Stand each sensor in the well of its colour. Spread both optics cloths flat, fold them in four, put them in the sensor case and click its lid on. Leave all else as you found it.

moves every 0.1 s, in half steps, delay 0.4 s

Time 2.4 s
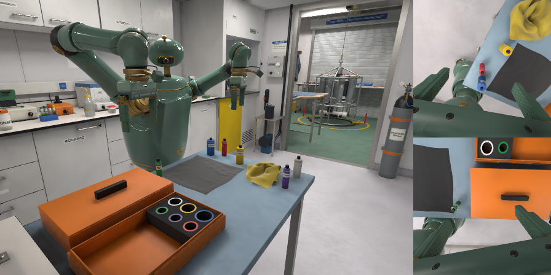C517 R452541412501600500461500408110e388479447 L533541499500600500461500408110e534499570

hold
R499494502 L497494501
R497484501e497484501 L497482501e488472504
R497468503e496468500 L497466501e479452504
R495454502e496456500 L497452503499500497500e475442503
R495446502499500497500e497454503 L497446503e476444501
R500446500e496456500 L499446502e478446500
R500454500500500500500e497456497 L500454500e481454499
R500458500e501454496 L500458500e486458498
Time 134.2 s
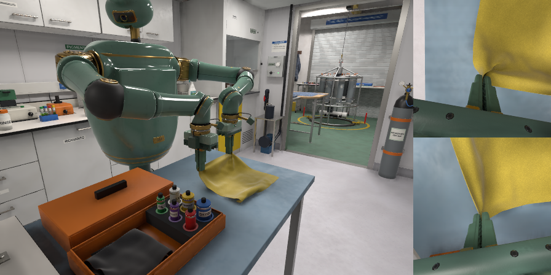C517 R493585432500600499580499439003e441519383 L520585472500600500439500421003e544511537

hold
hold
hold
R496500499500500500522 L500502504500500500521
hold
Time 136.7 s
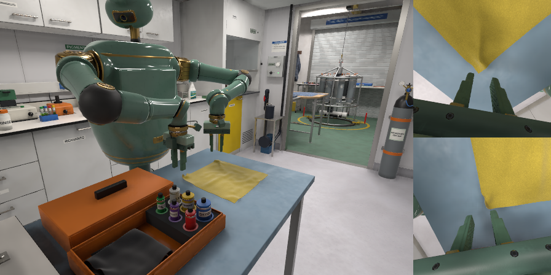C517 R474588443499600500580501439030e439520381 L510587486500600500401500511030e543514547

L496502499501528498500
L498500499500512500500
hold
hold
hold
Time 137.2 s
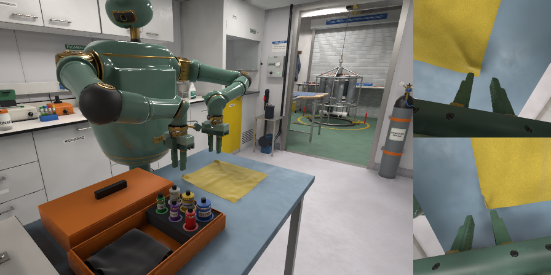C517 R474588443499600500580501439030e439520381 L508588486500600500419500559030e543516546

R520506508501504498500 L510510496500498500500
R539516516501506498500 L521522491500496500500
R539530516e518530525 L520530493500496500500
R524534510 L512530498
R509524504499502497500 L503518499
hold
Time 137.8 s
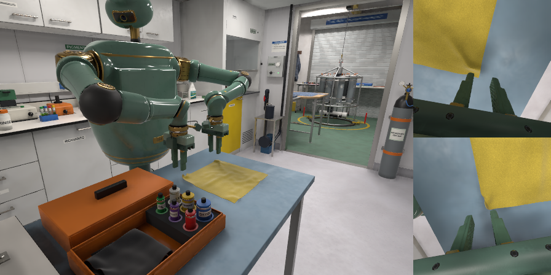C517 R476588444500600500579500439030e440520382 L508589486500600500420500560030e543516546

R499500502
L500500500
hold
R499502502 L500502500
R499506502 L500506500
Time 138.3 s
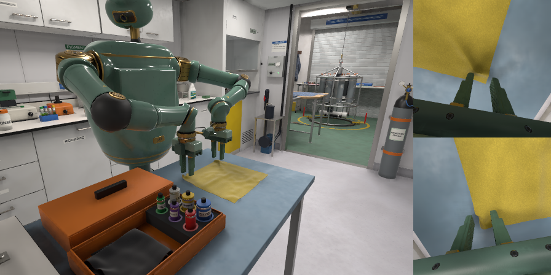C517 R482594446500600500577500437030e442526386 L511595485500600500419500559030e542519546

R499508502502498501500 L500508500498500499500
R499508502 L500506500
R500506500 L499506502
R500506500 L500506500
R500506500 L498504499
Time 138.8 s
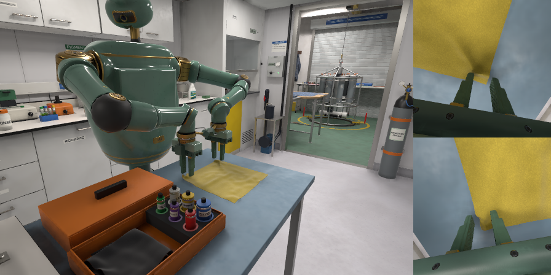C517 R482595446500600500577500437030e442526386 L512596485500600500419500559030e542520546

R500506500 L498504499
R498504499 L499504502
R497504501500500500495 L500504500500500500494
R500504500 L503504499
R503506497499500502492 L503504497500500500494
